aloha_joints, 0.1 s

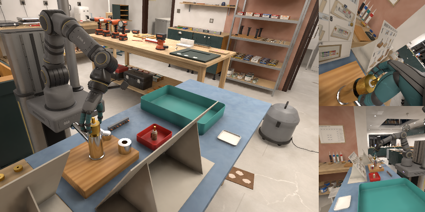R joints 8 14 7 99 -42 63 93, 494 -106 172, -1 1 -100, 26 -97 -1, 47, tips 13 9 105, 20 69 105, 6 69 106. Torso joints 548. Base. Camera 991 -430 560, -52 72 -47, 79 61 6
[0.133, 0.251, 0.126, 1.735, -0.741, 1.092, 1.623, 0.58, 0.013, 0.009, 0.105, 0.020, 0.069, 0.105, 0.006, 0.069, 0.106, 0.548, 0.000, 0.000, 0.000]

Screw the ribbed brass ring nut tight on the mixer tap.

[0.275, 0.081, 0.138, 1.945, -0.578, 0.636, 0.942, 0.57, 0.012, 0.010, 0.105, 0.020, 0.069, 0.105, 0.005, 0.068, 0.106, 0.548, 0.000, 0.000, 0.000]
